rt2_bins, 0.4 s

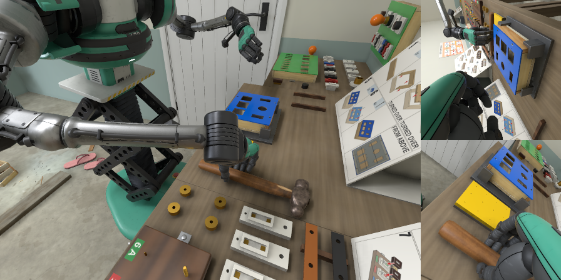R 512 -204 820, -1 5 -100, 1 100 5, 25, tips 17 25 124, 20 66 126, 4 65 126, -12 64 121, -28 60 109. L 480 237 950, 82 -7 -57, 9 100 0, 5, tips 18 -32 106, 18 -62 108, 7 -43 74, -10 -40 66, -22 -39 59. Base. Camera 604 -531 1185, -31 72 -62, 92 39 -2

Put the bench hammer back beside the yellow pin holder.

0 128 128 128 128 128 128 149 127 120 128 128 137 128 128 136 128 128 136 128 128 137 128 128 128 128 128 128 128 241 128 128 128 128 128 128 128 128 128 128 128 128 128 128 128 128 128 128
